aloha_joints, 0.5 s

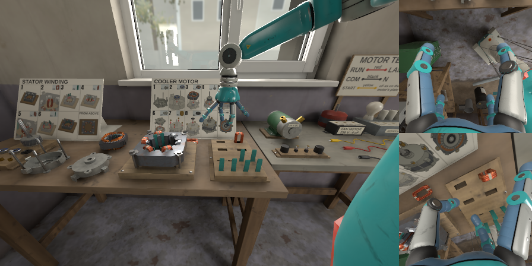R joints 75 83 -92 97 -84 66 52, 442 -452 108, 0 0 -100, -91 40 0, 33, tips 0 -23 123, 97 0 108, 0 24 123, -96 0 108. L joints 105 50 -65 83 -70 109 -29, 464 168 419, 0 0 -100, 0 -100 0, 126, tips 0 73 123, 73 0 123, 0 -73 123, -73 0 123. Torso joints 472. Head -41 26. Camera 145 -61 292, 67 -59 -44, -66 -75 0
[1.838, 0.872, -1.129, 1.452, -1.222, 1.904, -0.506, 1.00, 0.000, 0.073, 0.123, 0.073, 0.000, 0.123, 0.000, -0.073, 0.123, -0.073, 0.000, 0.123, 1.303, 1.446, -1.600, 1.701, -1.458, 1.143, 0.907, 0.27, 0.000, -0.023, 0.123, 0.097, 0.000, 0.108, 0.000, 0.024, 0.123, -0.096, 0.000, 0.108, 0.472, -0.721, 0.458]

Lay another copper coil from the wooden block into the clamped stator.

[1.838, 0.872, -1.128, 1.453, -1.222, 1.904, -0.505, 1.00, 0.000, 0.073, 0.123, 0.073, 0.000, 0.123, 0.000, -0.073, 0.123, -0.073, 0.000, 0.123, 1.188, 1.547, -1.625, 1.664, -1.442, 1.038, 1.073, 0.26, 0.000, -0.023, 0.123, 0.098, 0.000, 0.108, 0.000, 0.023, 0.123, -0.096, 0.000, 0.108, 0.472, -0.721, 0.458]
